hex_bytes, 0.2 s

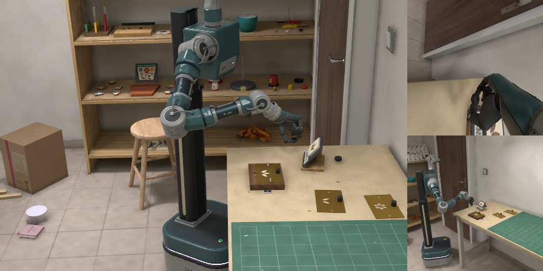R 315 919 2013, 35 85 -39, 74 0 67, 9, tips 18 29 106, 18 64 108, 7 43 67, -10 40 59, -21 40 53. Base. Camera 960, -1 40 92, 100 4 0

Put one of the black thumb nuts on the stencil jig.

71E615752800800800FFF8008008008008008008008008008008008007FC80A7F3800800800
